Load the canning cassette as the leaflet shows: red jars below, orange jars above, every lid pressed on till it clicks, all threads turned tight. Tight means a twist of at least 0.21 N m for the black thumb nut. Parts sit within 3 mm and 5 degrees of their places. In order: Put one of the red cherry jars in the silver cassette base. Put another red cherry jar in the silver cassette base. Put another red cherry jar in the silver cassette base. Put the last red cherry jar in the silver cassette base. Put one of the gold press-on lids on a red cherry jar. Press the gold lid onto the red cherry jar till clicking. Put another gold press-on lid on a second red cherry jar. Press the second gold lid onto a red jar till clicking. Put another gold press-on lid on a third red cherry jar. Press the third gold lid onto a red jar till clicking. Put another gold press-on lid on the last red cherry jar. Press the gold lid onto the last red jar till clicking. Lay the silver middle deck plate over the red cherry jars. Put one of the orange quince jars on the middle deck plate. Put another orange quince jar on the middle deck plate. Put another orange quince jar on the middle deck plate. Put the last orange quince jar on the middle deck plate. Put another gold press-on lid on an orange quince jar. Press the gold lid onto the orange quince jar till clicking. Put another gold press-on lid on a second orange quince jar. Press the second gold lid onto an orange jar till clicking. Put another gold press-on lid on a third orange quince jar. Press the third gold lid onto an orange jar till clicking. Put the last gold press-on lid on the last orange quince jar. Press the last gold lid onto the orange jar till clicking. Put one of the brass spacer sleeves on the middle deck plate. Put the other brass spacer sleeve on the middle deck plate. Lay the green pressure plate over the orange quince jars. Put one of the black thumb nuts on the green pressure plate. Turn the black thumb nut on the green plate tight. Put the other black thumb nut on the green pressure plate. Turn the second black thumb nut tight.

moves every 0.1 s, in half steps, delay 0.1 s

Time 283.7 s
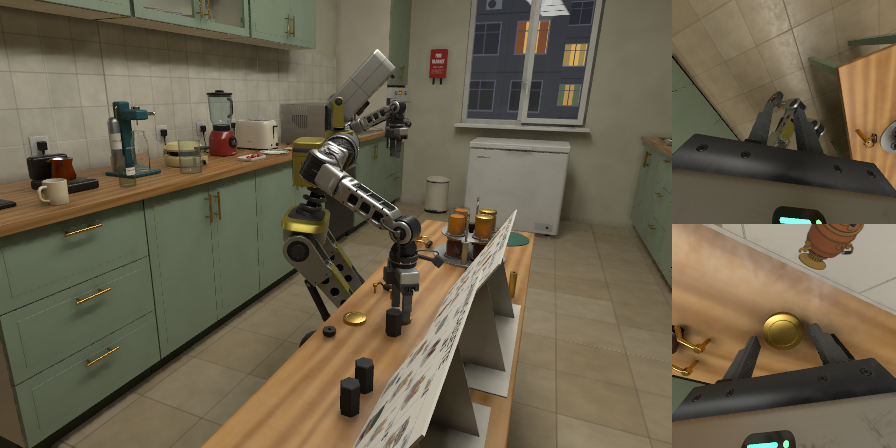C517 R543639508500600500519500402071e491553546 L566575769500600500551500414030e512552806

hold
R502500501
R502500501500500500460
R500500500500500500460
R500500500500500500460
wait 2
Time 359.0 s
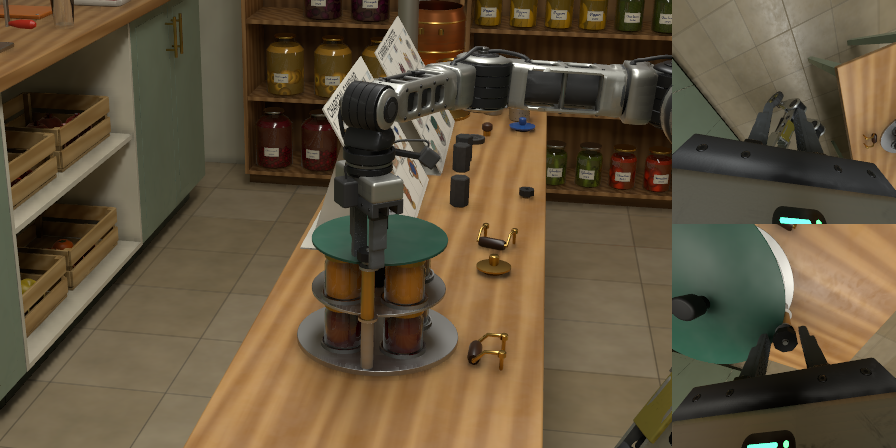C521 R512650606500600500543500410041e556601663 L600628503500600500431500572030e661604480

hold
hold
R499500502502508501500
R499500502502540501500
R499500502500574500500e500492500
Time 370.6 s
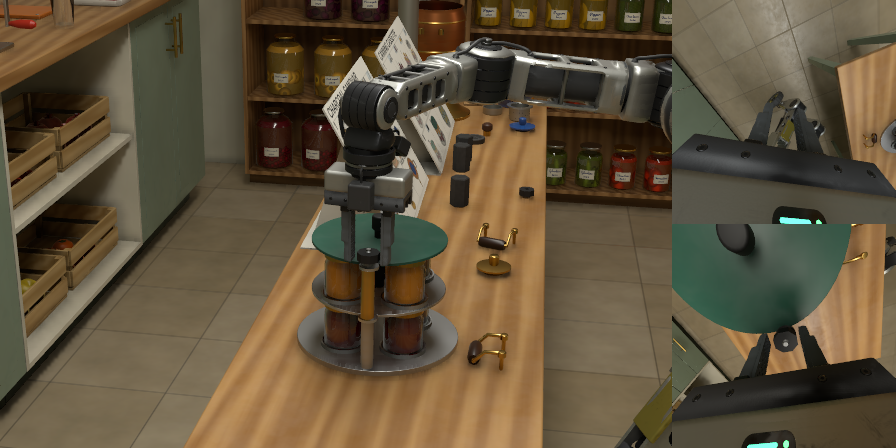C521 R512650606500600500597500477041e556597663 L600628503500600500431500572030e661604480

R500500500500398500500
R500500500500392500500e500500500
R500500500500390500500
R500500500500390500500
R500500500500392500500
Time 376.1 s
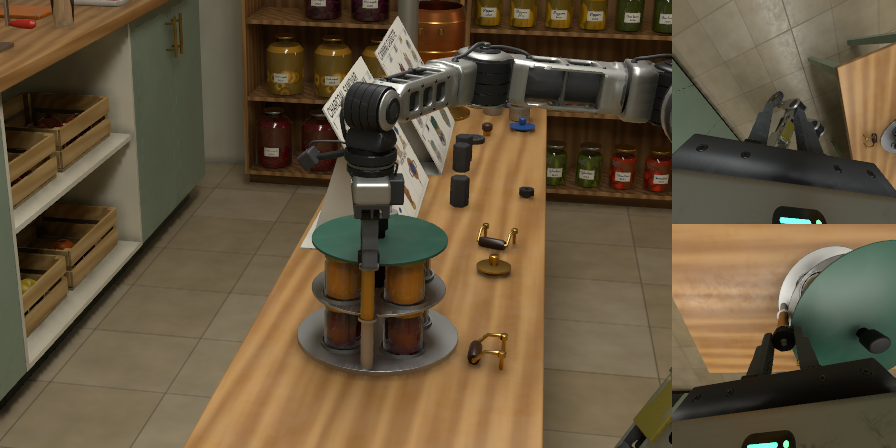C521 R513650606500600500518500598029e556598663 L601628503500600500431500572030e661604480

R496498502500610500500
R496498502500610500500
R496498502500610500500e502494501
R498498503500610500500
R498498503500610500500
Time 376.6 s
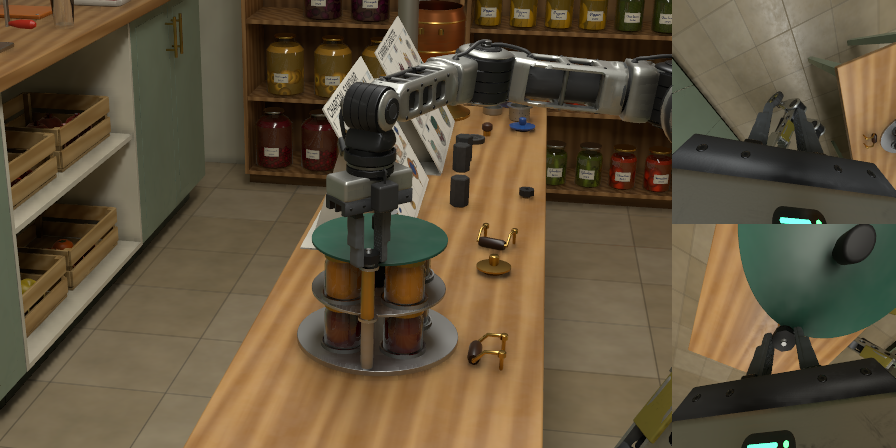C521 R513650606500600500593500537029e556598663 L601628503500600500431500572030e661604480

R498498503500604500500e500494500
R498498503500598500500
R498498503500574500500
R498498503500536500500
hold
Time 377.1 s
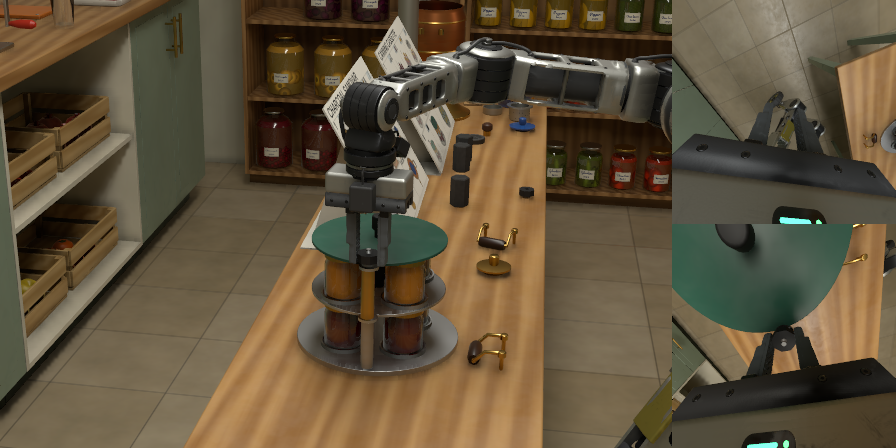C521 R513650606500600500594500467029e556597663 L600628503500600500431500572030e661604480

hold
R498498503500500500512
hold
hold
hold
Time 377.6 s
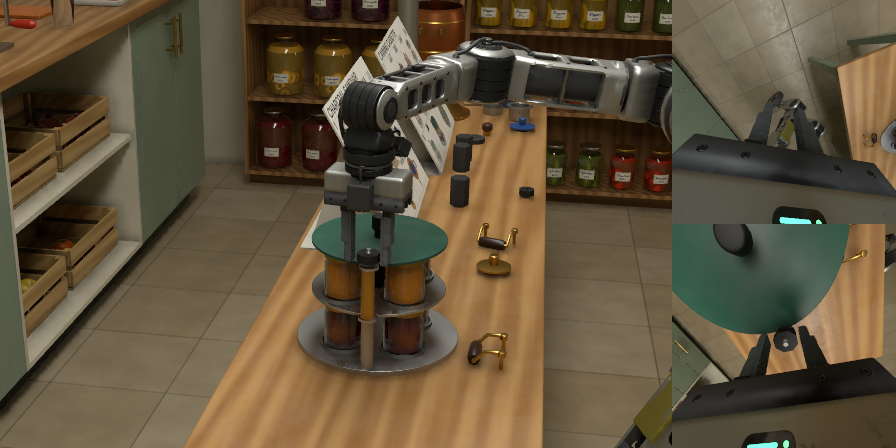C521 R512650606500600500594500466041e556597663 L600628503500600500431500572030e661604480

R501500498500492500500
R500500500500460500500
R500500500500426500500
R500500500500404500500e500500500
R500500500500396500500
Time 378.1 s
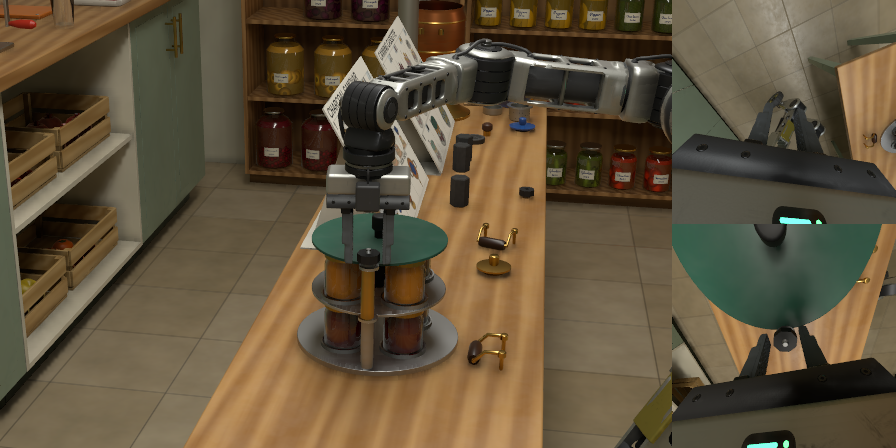C521 R512650606500600500599500512041e556598663 L600628503500600500431500572030e661604480

R500500500499392502500
R500500500500390500500e500502500
R500500500500390500500
R501500498500390500500
R500500500500392500500e500500500
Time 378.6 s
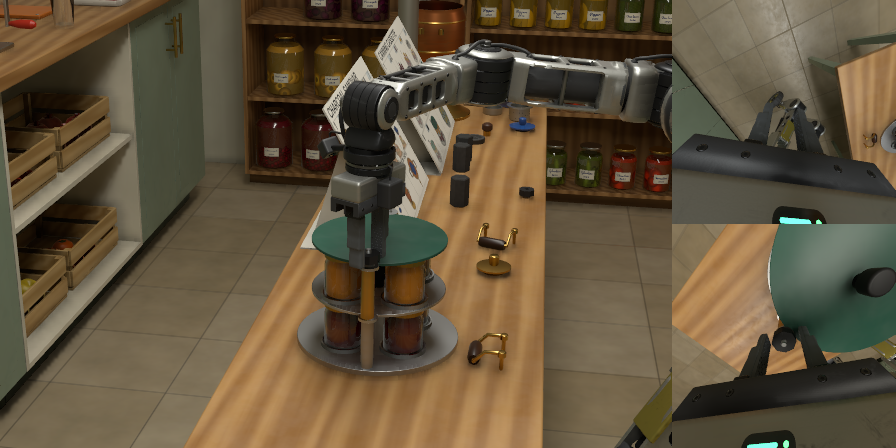C521 R513650606500600500543500590041e556599663 L601628503500600500431500572030e661604480

R500500500500392500500
R500500500500390500500
R500502500500390500500
R500500500500392500500e499498497
R500500500500392500500
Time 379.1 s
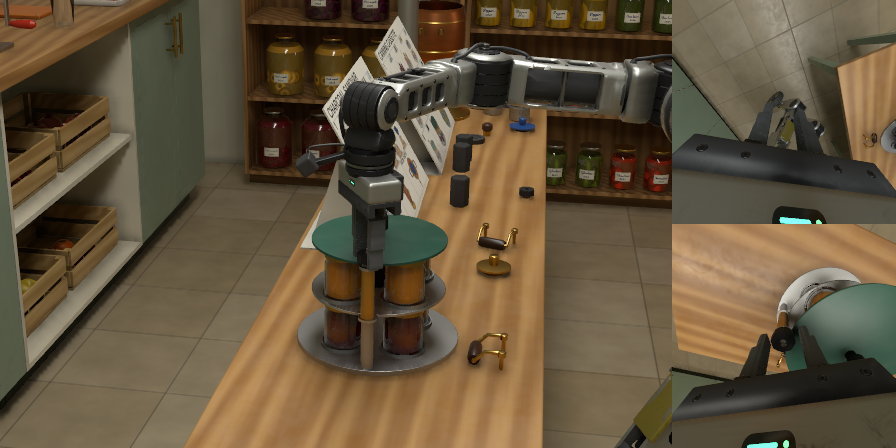C521 R513650606500600500447500585041e556599663 L600628503500600500431500572030e661604480

R500498500500390500500
R500500500500390500500
R500500500500392500500e499498497
R500500500500392500500
R500498500500390500500
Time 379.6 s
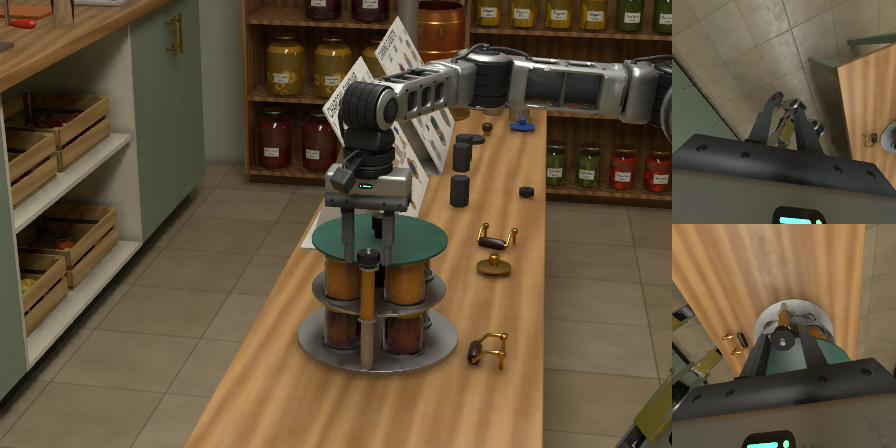C521 R513650606500600500400500501041e556600663 L600628503500600500431500572030e661604480

R500500500500390500500
R500500500499390502500e499498502
R500502500499392502500
R500500500500392500500
R500500500500390500500
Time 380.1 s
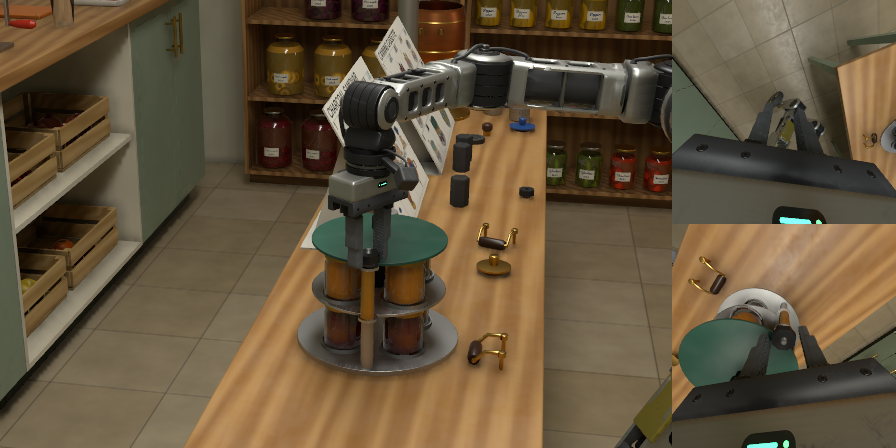C521 R513650606500600500445500416041e556600663 L600628503500600500431500572030e661604480

R500500500500390500500e499498497
R500500500500392500500
R500500500500400500500
R500500500500412500500
R500500500500446500500
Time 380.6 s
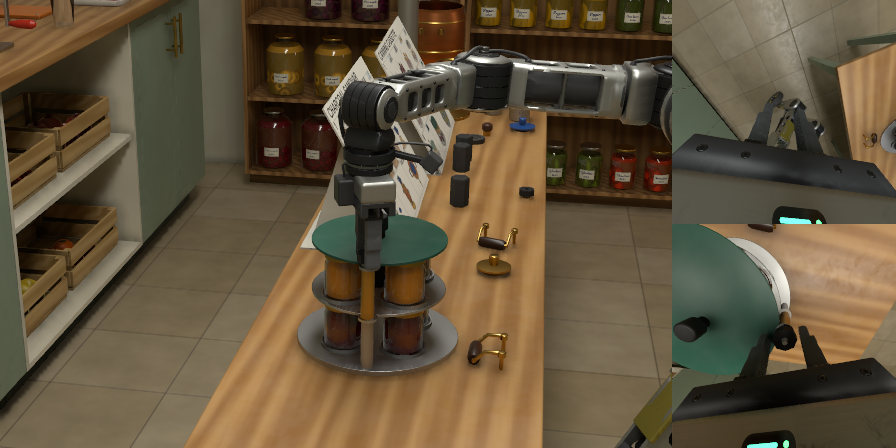C521 R513650606500600500535500406041e556601663 L600628503500600500431500572030e661604480

R500500500500480500500
hold
hold
R500500500500500500460
hold
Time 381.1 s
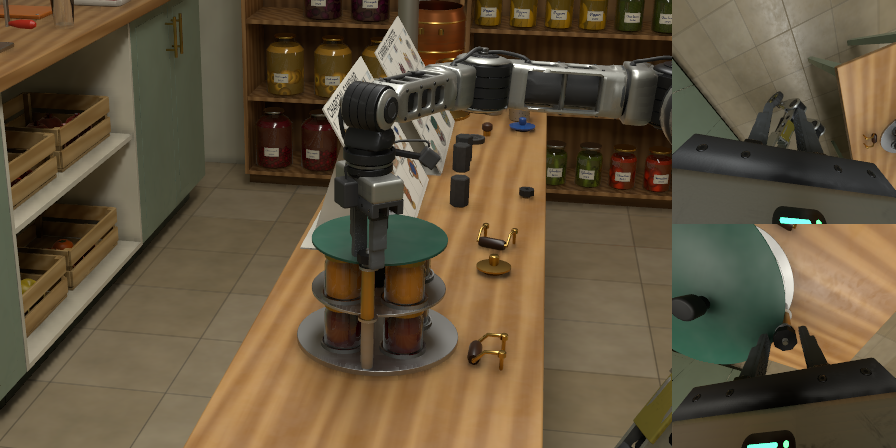C521 R513650606500600500543500410029e556601663 L600628503500600500431500572030e661604480

hold
hold
R499500502500508500500
R499500502500538500500e501494503
R499500502500570500500
R499500502500590500500
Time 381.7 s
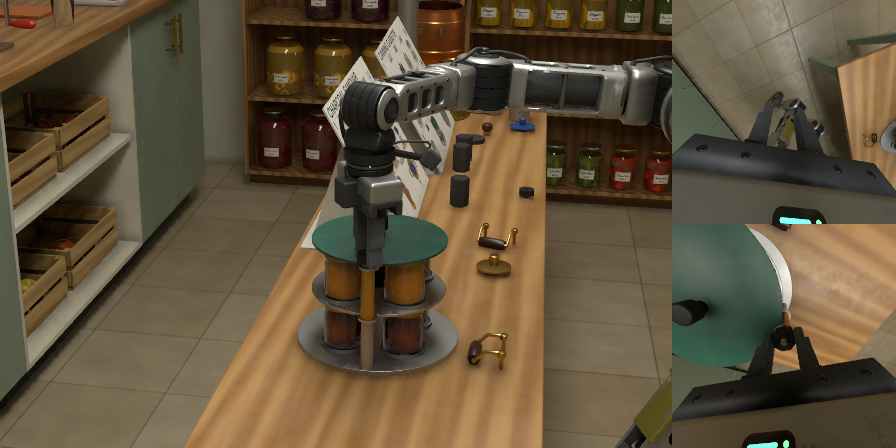C521 R513650606500600500527500404029e556601663 L600628503500600500431500572030e661604480

R499500502500600500500e500494500
R499500502500604500500
R499500502500604500500
R499500502500604500500
R499500502500604500500
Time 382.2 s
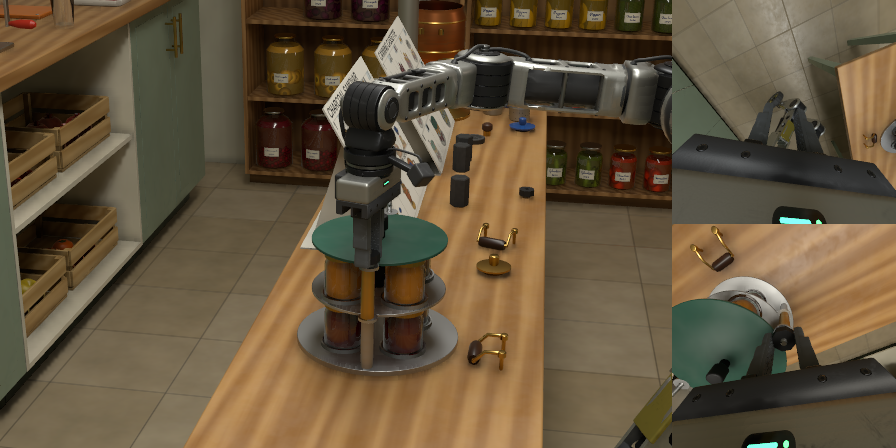C521 R513650606500600500439500420029e556600663 L600628503500600500431500572030e661604480

R499500502500604500500e500492500
R499500502501604498500
R499500502501604498500
R499498502501602498500
R499498502501604498500
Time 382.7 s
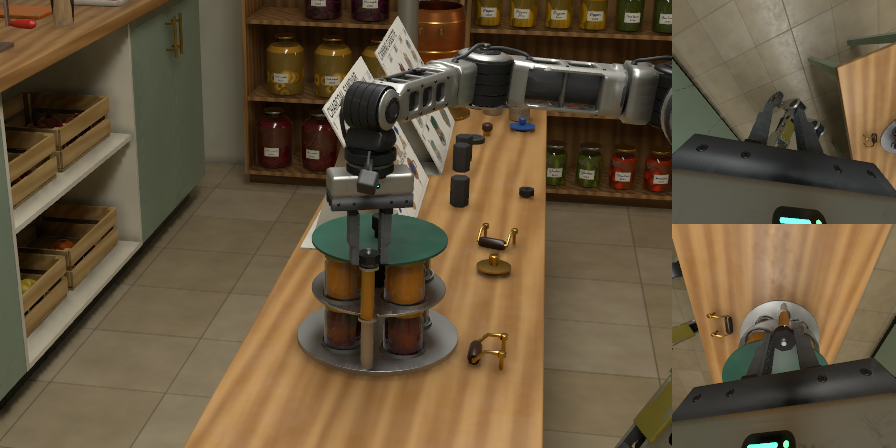C521 R513650606500600500400500503029e556600664 L601628503500600500431500572030e661604480

R499498502501604498500e501492498
R499498502501604498500
R499498502500604500500
R497498501500604500500
R497498501500604500500e501494498
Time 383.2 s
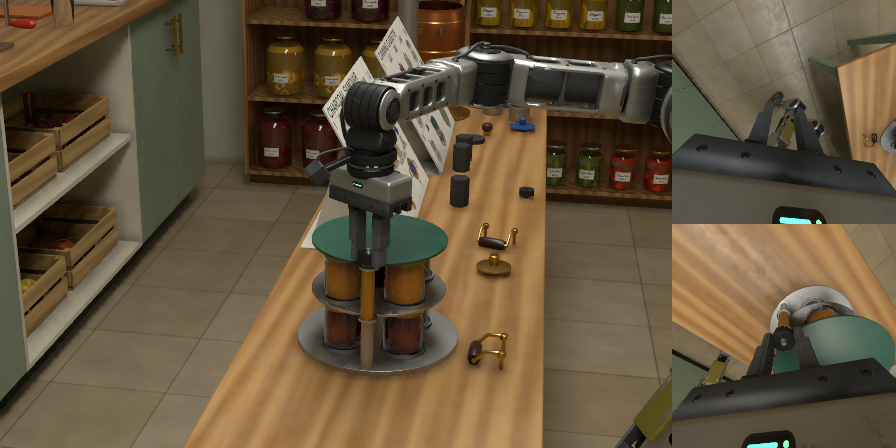C521 R513650606500600500445500583029e556599663 L600628503500600500431500572030e661604480

R497498501500604500500
R496498502498604499500
R496498502498604499500
R496498502500604500500e502494501
R496498502500604500500
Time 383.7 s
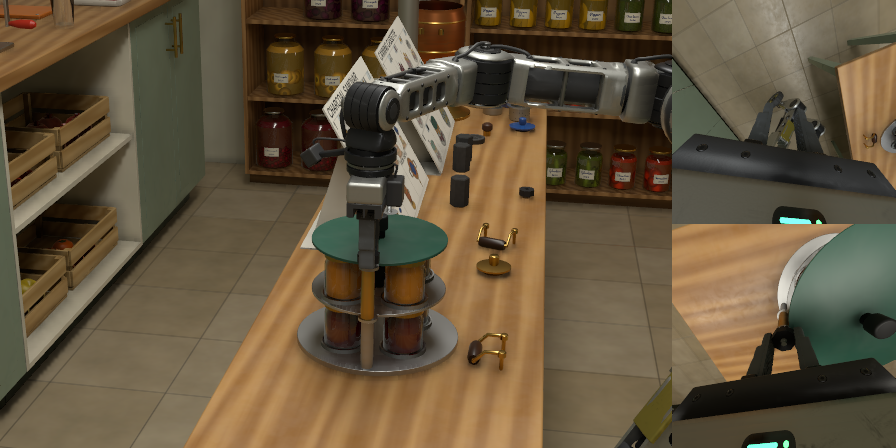C521 R513650606500600500536500593029e556599663 L601628503500600500431500572030e661604480

R496498502500604500500
R498498503500604500500e500494500
R498498503500602500500
R498498503500598500500
R498498503500586500500
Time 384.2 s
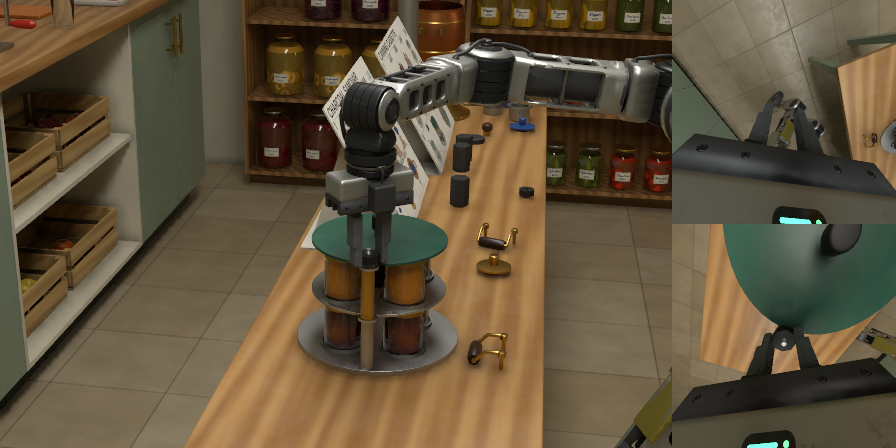C521 R513650606500600500596500527029e556598663 L600628503500600500431500572030e661604480

R498498503500554500500
hold
hold
hold
hold
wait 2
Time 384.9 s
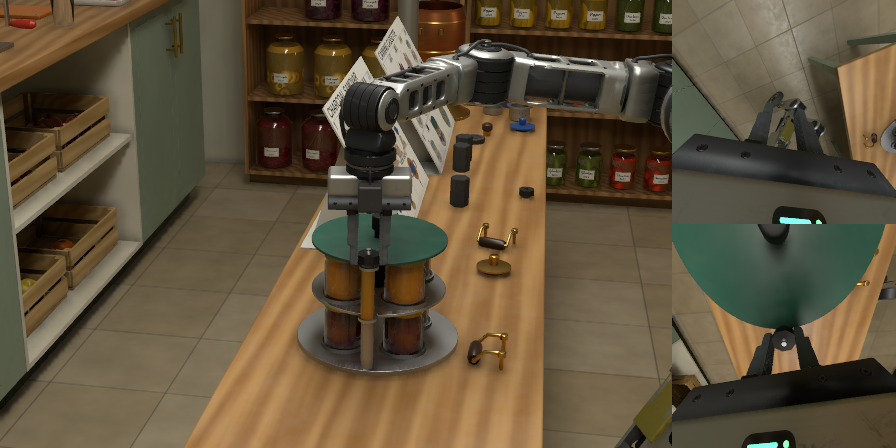C521 R513650606500600500600500497029e556598663 L600628503500600500431500572030e661604480

R498498503500504500512
hold
hold
hold
R501486498
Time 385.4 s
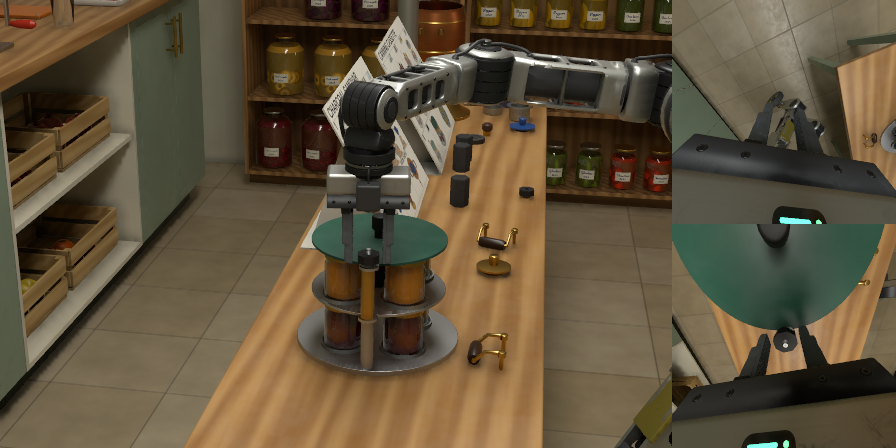C521 R512650606500600500600500495041e556598664 L600628503500600500431500572030e661604480

R503460502500498500500e503472499
R511442523500490500504
R525442555500478500500
R535456580500468500500
R542472592500462500500
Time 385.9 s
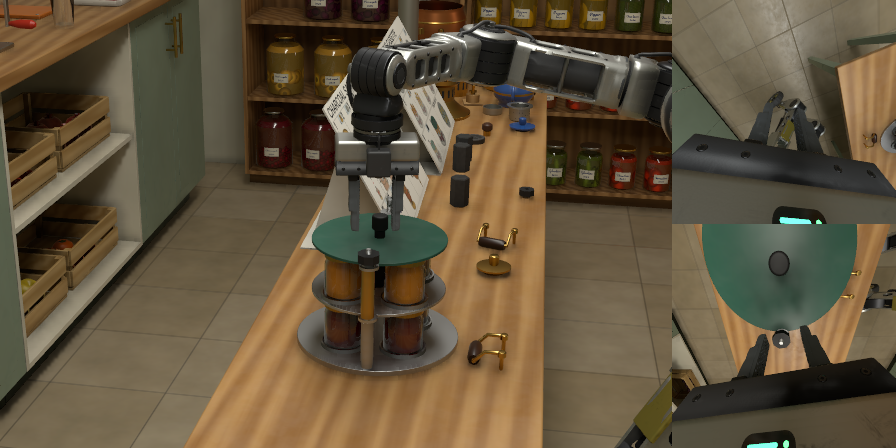C521 R517638616499600500600501509045e558591675 L600628503500600500431500572030e661604480

R546484597500460500500
R547488599501460498500
R547488599501460498500e544500597
R545486598501460498500e550500591
R545486598501460498500e552506584
